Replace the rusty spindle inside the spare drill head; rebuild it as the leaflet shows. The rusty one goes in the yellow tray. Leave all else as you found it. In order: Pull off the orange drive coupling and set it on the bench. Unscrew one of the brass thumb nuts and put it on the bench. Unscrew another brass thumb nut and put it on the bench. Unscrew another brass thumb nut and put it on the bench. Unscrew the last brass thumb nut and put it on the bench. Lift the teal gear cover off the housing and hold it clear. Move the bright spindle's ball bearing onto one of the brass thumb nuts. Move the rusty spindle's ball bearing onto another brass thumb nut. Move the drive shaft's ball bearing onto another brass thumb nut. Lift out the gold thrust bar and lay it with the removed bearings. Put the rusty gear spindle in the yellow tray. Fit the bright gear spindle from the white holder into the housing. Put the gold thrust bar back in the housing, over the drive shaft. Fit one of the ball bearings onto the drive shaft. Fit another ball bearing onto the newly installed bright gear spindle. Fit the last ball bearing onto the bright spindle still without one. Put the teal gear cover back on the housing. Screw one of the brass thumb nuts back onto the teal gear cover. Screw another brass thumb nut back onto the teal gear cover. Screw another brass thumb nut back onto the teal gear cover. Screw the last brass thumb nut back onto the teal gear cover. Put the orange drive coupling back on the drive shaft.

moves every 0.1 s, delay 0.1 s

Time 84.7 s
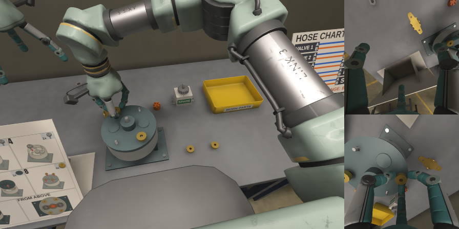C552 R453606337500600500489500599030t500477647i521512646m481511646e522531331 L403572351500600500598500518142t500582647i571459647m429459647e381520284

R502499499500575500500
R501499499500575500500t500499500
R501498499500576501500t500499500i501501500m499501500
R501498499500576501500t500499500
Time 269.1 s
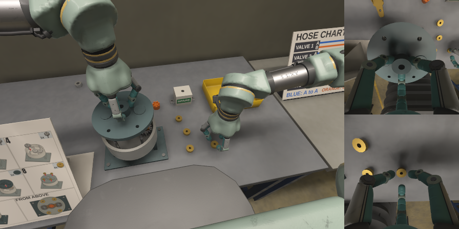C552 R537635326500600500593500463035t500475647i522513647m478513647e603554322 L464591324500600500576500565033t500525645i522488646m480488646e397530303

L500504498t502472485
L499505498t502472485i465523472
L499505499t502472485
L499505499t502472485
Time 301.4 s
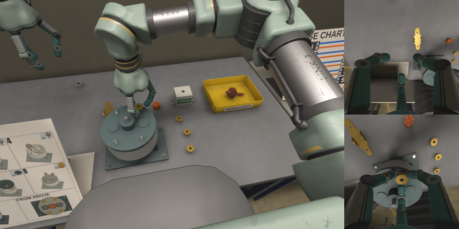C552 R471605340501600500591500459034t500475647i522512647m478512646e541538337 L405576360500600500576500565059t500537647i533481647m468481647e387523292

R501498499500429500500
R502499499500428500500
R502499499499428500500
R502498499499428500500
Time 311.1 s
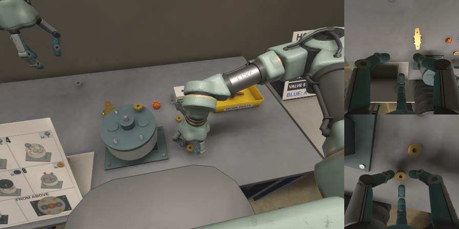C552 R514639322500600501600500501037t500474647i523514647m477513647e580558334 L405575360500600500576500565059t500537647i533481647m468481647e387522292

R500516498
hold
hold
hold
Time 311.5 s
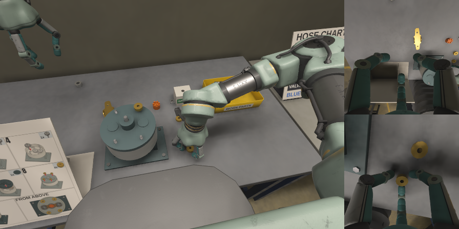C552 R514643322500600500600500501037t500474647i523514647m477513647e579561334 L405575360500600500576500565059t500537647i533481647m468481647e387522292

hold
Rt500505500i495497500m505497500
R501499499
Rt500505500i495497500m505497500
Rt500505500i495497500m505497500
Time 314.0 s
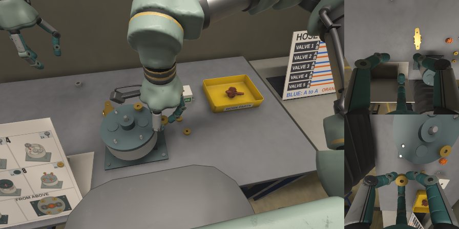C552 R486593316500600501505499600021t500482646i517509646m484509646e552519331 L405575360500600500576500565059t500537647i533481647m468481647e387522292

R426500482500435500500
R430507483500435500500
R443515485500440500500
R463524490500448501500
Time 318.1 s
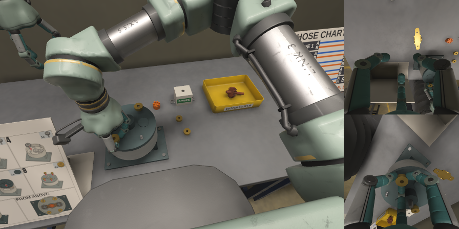C552 R459606310500600501490499599021t500482645i516509645m484509646e523529331 L405575360500600500576500565059t500537647i533481647m468481647e387523292

R501501500500574501500
R501500500500574501500
R501500500500574501500
R501500500500574500500e501516505
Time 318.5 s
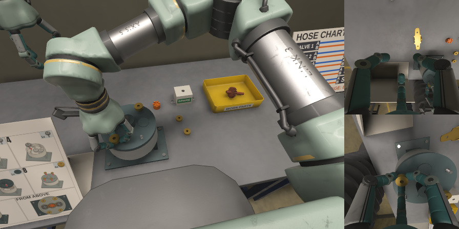C552 R459606310500600500565500576021t500482645i516509645m484509646e524532332 L405575360500600500576500565059t500537647i533481647m468481647e387523292

R501500500500574500500
R501500500500574500500
R501500501500574501500
R502500501500574501500
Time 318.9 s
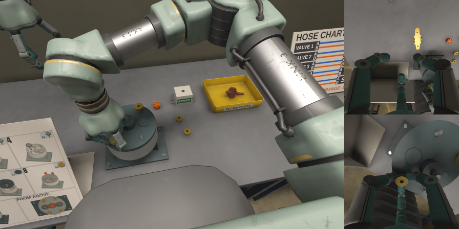C552 R459606310500600500600500506021t500482645i516509645m484509646e524537333 L405575360500600500576500565059t500537647i533481647m468481647e387523292

R502500500500574500500
R502500500500574500500
R502500500500574500500
R502500500500573500500e500521503
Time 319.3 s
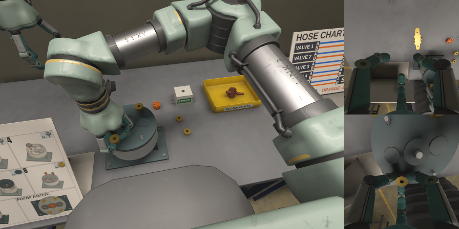C552 R459606310500600500573500432021t500482645i516510645m484509646e524541334 L405575360500600500576500565059t500537647i533481647m468481647e387523292

R502500500500573500500
R502500500500574500500
R502499500500574500500
R502499500500574500500
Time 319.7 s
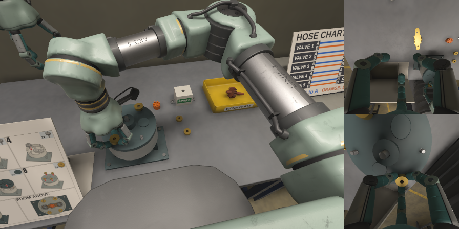C552 R458606310500600500502500400021t500482645i516510645m484509646e524547335 L405575360500600500576500565059t500537647i533481647m468481647e388523292

R502499499500574500500i483490491m518492491
R502499499500573500500
R502499499500573500500e497525500 Le502502503
R502499499500573500500
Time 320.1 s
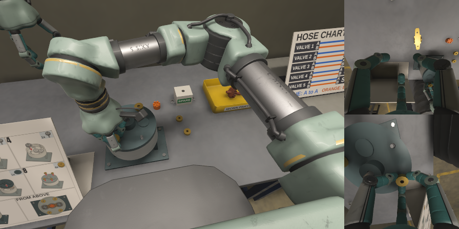C552 R459606310500600500429500430021t500482645i517510646m484510646e524553335 L405575360500600500576500565059t500537647i533481647m468481647e388522292

R502499499500573500500
R502499499500569500500
R501499499500551500500
Rt501512495i481491490m516490491
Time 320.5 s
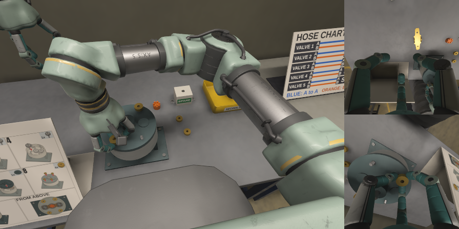C552 R459606310500600500400500501021t500482645i517509646m485510646e523561335 L405575360500600500576500565059t500537647i533481647m468481647e387523292

hold
R501499499
hold
hold
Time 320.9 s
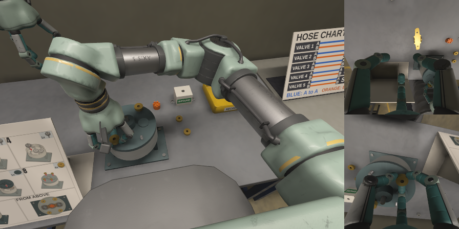C552 R459606310500600500401500517021t500482645i517509646m485509646e522561335 L405575360500600500576500565059t500537647i533481647m468481647e387523292

R501497499501497500500t500506497i490495496m508495496
R501495499501493500500t500499500i500499500m501500500
R501494498500483500500t500498500i501501500m499501500
R501495499500471500500t500498500i502501500m498501500
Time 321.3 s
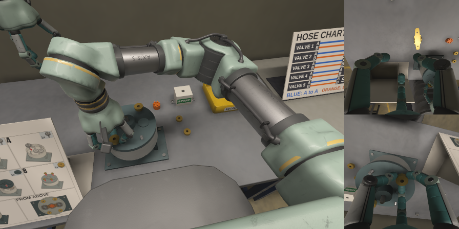C552 R459606310500600501401500510025t500480646i518510646m483510647e522560335 L405575360500600500576500565059t500537647i533481647m468481647e387523292

R502497499500455500500t500498499i503501499m498501499
R502498499500442500500t500498500
R502499499500434500500t500499500
R501499499500430500500t500499501i501501501m498501501
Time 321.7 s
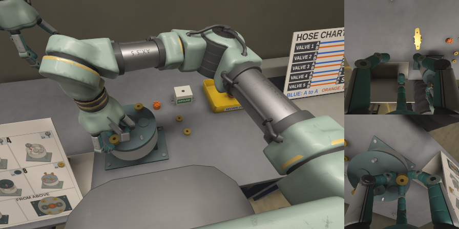C552 R459605310500600500410500456029t500478645i521511646m481511646e523555335 L405575360500600500576500565059t500537647i533481647m468481647e387523292

R501499499500428500500t500498501m497501501
R501499498500428500500t500498501i500501501
R501498498500427500500t500498500i500501500m498501500e501483499
R501498499500428500500
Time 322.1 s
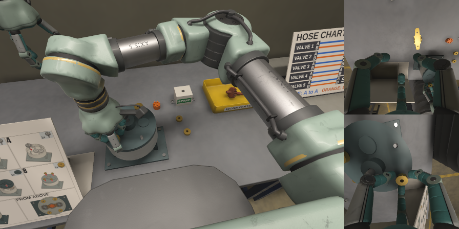C552 R459605310500600500469500405033t500476646i522512647m479512646e524548335 L405575360500600500576500565059t500537647i533481647m468481647e387523292

R501498499500427500500t500499500
R501499499500428500500
R501499499500428500500
R501499499500428500500
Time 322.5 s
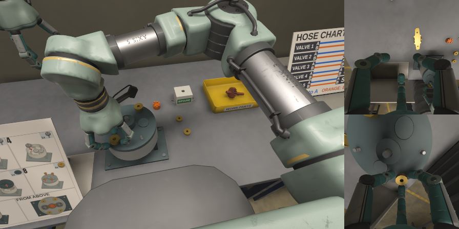C552 R459605310500600500547500412034t500475646i522512646m478512646e524542334 L405575360500600500576500565059t500537647i533481647m468481647e387523292

R501498499500427500500
R501499499501427500500
R501498499501427500500
R502499499500428500500e499489497
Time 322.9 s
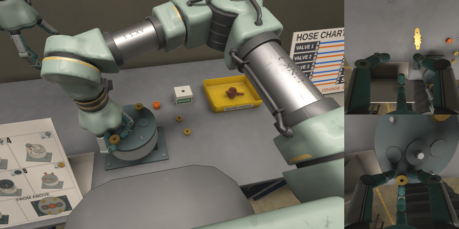C552 R458605310500600501596500472034t500475646i522512646m478513646e524536333 L405575360500600500576500565059t500537647i533481647m468481647e387523292

R501498499500428500500
R501499499500428500500
R501499499500427500500
R501499499500427500500
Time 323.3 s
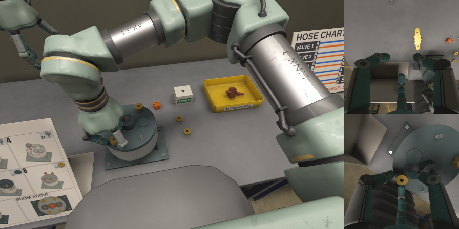C552 R458605310500600500587500550034t500475646i521513646m478513646e524532332 L405575360500600500576500565059t500537647i533481647m468481647e387523292

R501499499500427500500
R501498499500428500500
R502499499500428500500
R502498499500428500500
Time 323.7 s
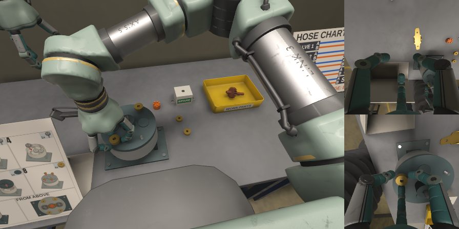C552 R458605310500600500525500597034t500475646i521512646m478513646e523529331 L405575360500600500576500565059t500537647i533481647m468481647e387523292

R501499499500427500500e499496498
R501499499501427499500
R501499499501427500500
R501498499500431500500
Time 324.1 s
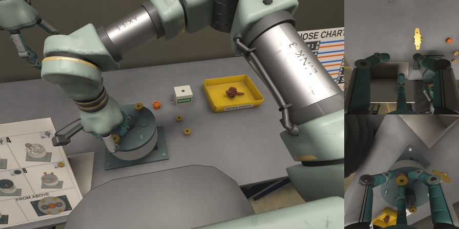C552 R458605310500600501447499585034t500475646i521512646m478512646e523526330 L405575360500600500576500565059t500537647i533481647m468481647e387523292

R501499499500450500500
hold
R501499499500489500500
hold
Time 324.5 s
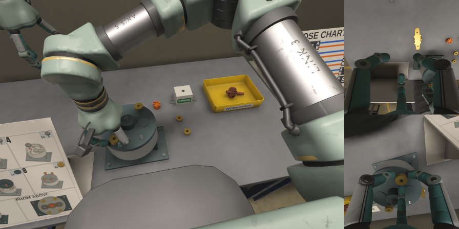C552 R458605310500600500416500555034t500475646i521513646m478512646e523525329 L405575360500600500576500565059t500537647i533481647m468481647e387523292

hold
hold
R502499499500501500500t500504500i496498500m504498500
R502499499500503500500
R502499499500508500500t500504500i496498500
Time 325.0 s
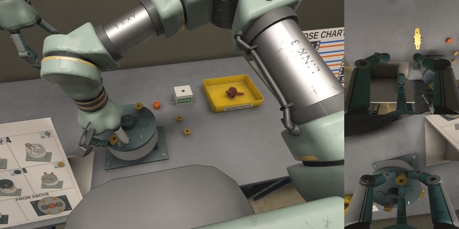C552 R458605310500600500417500555028t500478646i519511646m481511646e523525329 L405575360500600500576500565059t500537647i533481647m468481647e387523292

R501499499500514500500t500504500i496498500m504498500
R501499499500527500500t500501499i498499499m502499499
R501499499500540500500t500506497i491494495m509494495
R501499499500555500500t500513493i482490489m517489489
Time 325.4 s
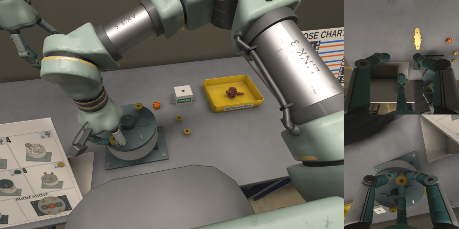C552 R458605310500600500433500574023t500480646i517509646m483511646e523525330 L405575360500600500576500565059t500537647i533481647m468481647e387523292

R501498499500565501500t500514493i482490489m518487489
R502498499500571501500t500515492i481489488m519486488e502512505
R502498498500574501500t500516492i480489488m520486488
R502498498500575500500m519486488
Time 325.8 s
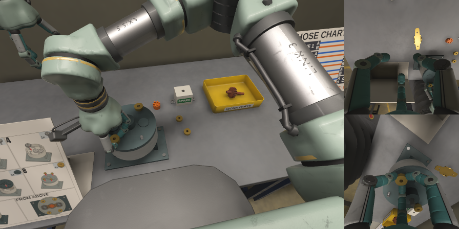C552 R458605310500600500500500600021t500482645i515509645m485511645e523528331 L405575360500600500576500565059t500537647i533481647m468481647e387523292

R501498498500576500500m519485488
R501497498500576500500
R501497498500576500500
R501498498500575501500
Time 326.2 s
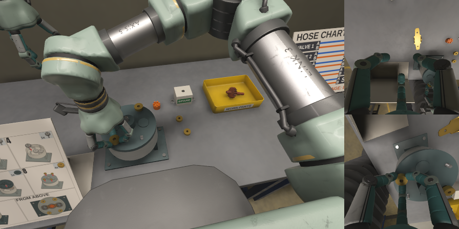C552 R458605310500600500574500567020t500482645i515509645m485511645e523531331 L405575360500600500576500565059t500537647i533481647m468481647e387523291

R501498498500575501500
R501497498501575501500m518484488e501515504
R501497498500575500500
R500497498500575500500
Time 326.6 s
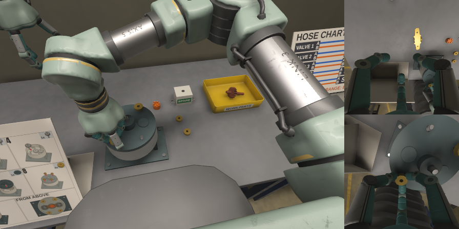C552 R459605310500600500600500491020t500481645i516509645m485510645e524536333 L405575360500600500576500565059t500537647i533481647m468481647e387523291

R500498498500576500500
R500497498500576501500
R500497498500576501500
R500497499500575501500m517484487
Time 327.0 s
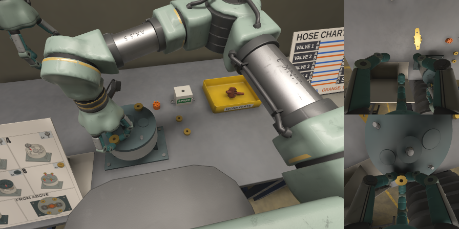C552 R459605310500600500560500420020t500481645i516509645m485510645e524540334 L405575360500600500576500565059t500537647i533481647m468481647e387523291

R500497499500575500500e500520503
R500497499500575500500
R500497499501576500500
R500497499501576500500
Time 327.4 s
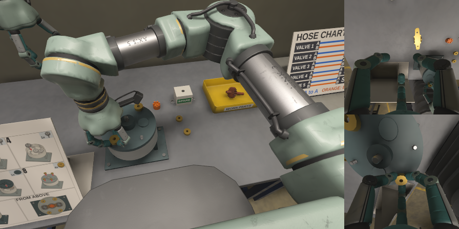C552 R459605310500600500481500402020t500481645i515509645m485510645e524547335 L405575360500600500576500565059t500537647i533481647m468481647e387523292

R500497499501576501500
R501497499500575501500
R501497499500571501500
R501497500500552500500i481489488m517483487
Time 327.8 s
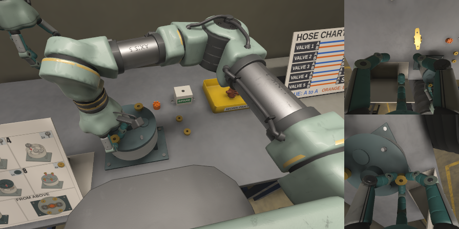C552 R458605310500600500415500447020t500481645i515509645m484510645e523553335 L405575360500600500576500565059t500537647i533481647m468481647e387523292

R501497500500530500500
hold
hold
hold
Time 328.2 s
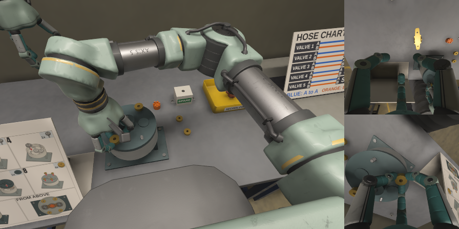C552 R458605310500600500404500471020t500481645i515509645m484509645e523555335 L405575360500600500576500565059t500537647i533481647m468481647e387523292

hold
R502496499500497500500t500509496i490494495m509491494
R502496499500493500500t500499500i499500500m501500500
R502496500500483500500t500499500i501501500m499501500
R502496500500471500500t500498500i502501500m498501500
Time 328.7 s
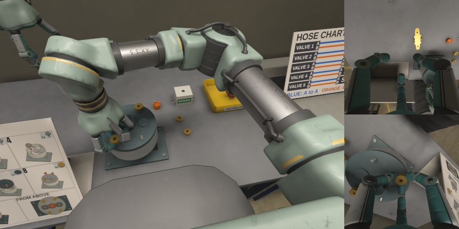C552 R458605310500600500405500468023t500479646i516510646m483510646e523554335 L405575360500600500576500565059t500537647i533481647m468481647e387523292

R501498499500455500500t500498499i502500499e501490500
R501499499500442500500t500498500
R501499499500434500500t500499500
R501499499500431500500i502501500m498501500
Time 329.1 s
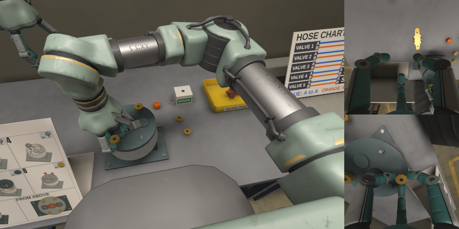C552 R458605310500600500432500427027t500477645i518510645m481511646e523550335 L405575360500600500576500565059t500537647i533481647m468481647e387523292

R501499499500429500500t500499501i502501501
R502499498500429500500i502501501
R502498499500429500500
R502498499500429500500t500499500m499501500
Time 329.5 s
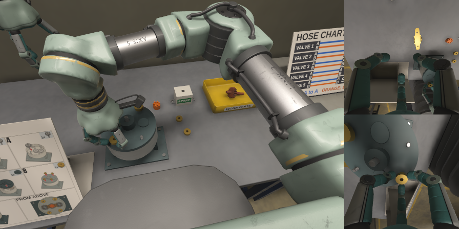C552 R458605310500600500503500400031t500476646i520512646m480511646e524543334 L405575360500600500576500565059t500537647i533481647m468481647e387523292

R501498499500429500500i501501500
R501499499500429500500m499501501
R501499499500428500500i501501501e500490498
R501499499500428500500
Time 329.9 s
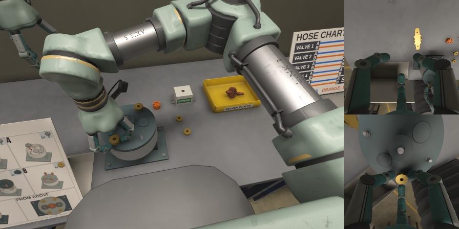C552 R458605310500600500573500432033t500475646i521512646m479512646e524538333 L405575360500600500576500565059t500537647i533481647m468481647e387523292

R501499499500428500500t500499500
R501499499501429500500
R501498499500429500500
R502498499500429500500
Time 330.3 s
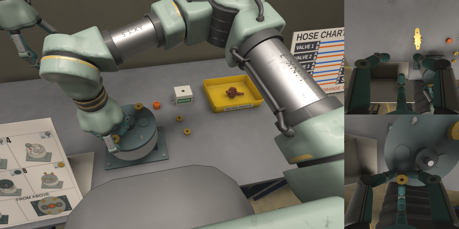C552 R458605310500600500600500504035t500475646i522513647m478513647e524534332 L405575360500600500576500565059t500537647i533481647m468481647e387523292

R501498499500429500500
R501499499500429500500
R501499499500429500500
R501499499500428500500
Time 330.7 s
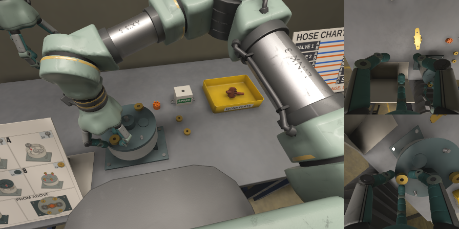C552 R458605310500600500568500574035t500474646i522513647m478513647e523530331 L405575360500600500576500565059t500537647i533481647m468481647e387523292

R502499499500428500500
R502499499500429500500
R502499499500429500500
R501498499500429500500
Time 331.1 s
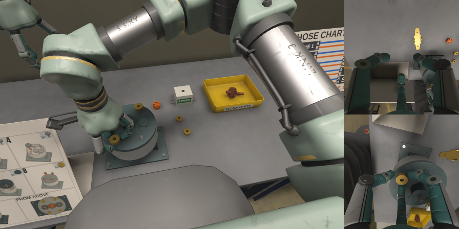C552 R458605310500600500495500600035t500474646i522513647m478513647e523527330 L405575360500600500576500565059t500537647i533481647m468481647e387523292

R501498499500428500500
R501498499500432500500
R501499499500450500500
hold
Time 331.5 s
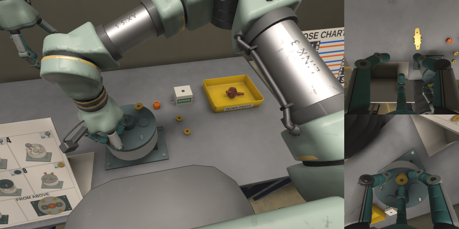C552 R458605310500600500427500568035t500474646i522513647m478513647e523525329 L405575360500600500576500565059t500537647i533481647m468481647e387523292

hold
hold
hold
hold
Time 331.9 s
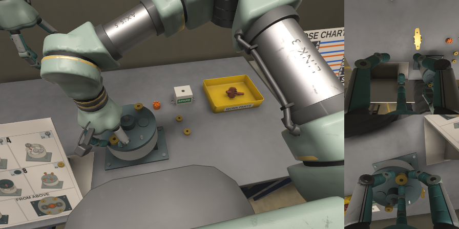C552 R458605310500600500417500556035t500474646i522513647m478513647e523524329 L405575360500600500576500565059t500537647i533481647m468481647e387523292

R501499499501501500500t500504501i495497500m505497500
R501499499501503500500
R502499499500507500500t500505500i495497500m505497500
R502499499500514500500t500502499i498499499m502499499
R502499499500527500500t500505497i493496496m508495496
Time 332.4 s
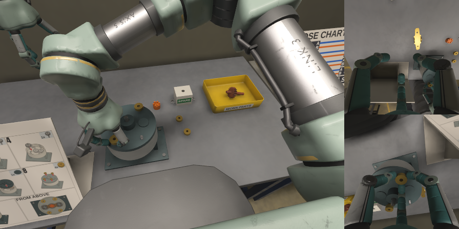C552 R458605310500600501420500559025t500479647i517510647m482511647e523524329 L405575360500600500576500565059t500537647i533481647m468481647e387523292

R501499499500541500500t500511495i486492492m514491492e501509504
R501499499500555500500t500513494i484491490m516489490
R501498499500565501500i483491490m517488490
R501498498500571501500t500511495i485492492m515489491
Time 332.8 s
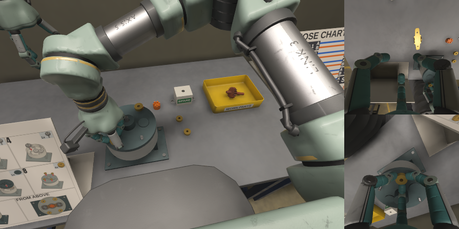C552 R458605310500600500454500589022t500481646i515509645m484511646e523527330 L405575360500600500576500565059t500537647i533481647m468481647e387523292

R501498498500574501500
R501498498500575501500t500513494i483490491m517488490
R501498498500576501500t500515493i481489489m520487488
R501498498500576500500t500516492i479487487m522485486
